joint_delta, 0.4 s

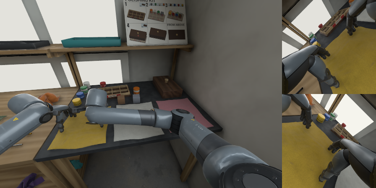R joints 60 34 -56 102 35 -91 74, 624 -19 27, -1 1 -100, 100 -10 -1, 88, tips 16 -6 124, 28 99 125, 6 99 125, -17 99 121. L joints 55 54 -48 99 59 -65 27, 670 150 29, 0 0 -100, -91 42 0, 88, tips 17 6 124, 28 -99 125, 6 -99 125, -17 -99 121. Torso joints 465. Base. Head -25 32. Camera 131 -38 462, 77 -36 -53, -42 -91 0

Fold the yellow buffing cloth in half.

R497502498502497503499499t500500500i500499499m500500500r500500500 L499498499500497501501501t500500500i500500500m500499500r500500500
